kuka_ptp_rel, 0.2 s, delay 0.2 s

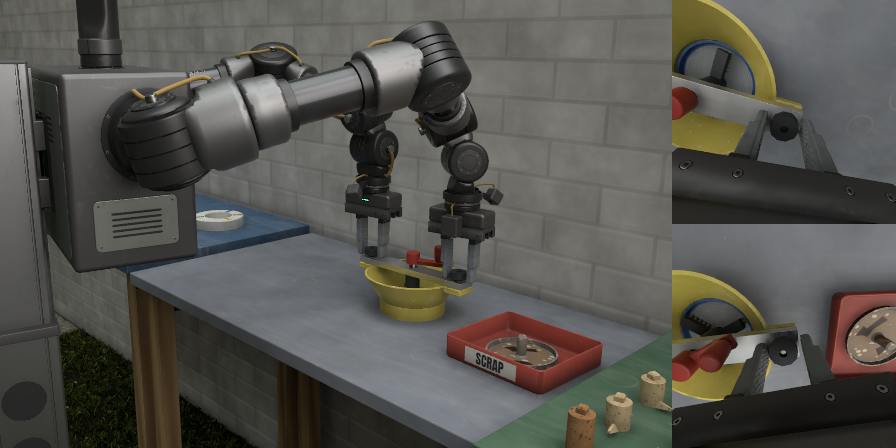R joints 107 12 -129 76 -60 24 -47, 618 -184 100, 0 0 -100, 36 -93 0, 39. L joints 102 -1 -112 75 -71 17 6, 563 23 101, 0 0 -100, -32 95 0, 39. Torso joints 697. Base. Camera -201 -1177 508, 48 84 -24, 87 -49 0

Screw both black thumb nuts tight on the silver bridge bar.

R: PTP_REL {A1 -0.02, A2 -0.09, A3 -0.07, A4 -0.07, A5 0.01, A6 0.05, A7 -0.18}
R: GRIP(20.5)
L: GRIP(20.5)
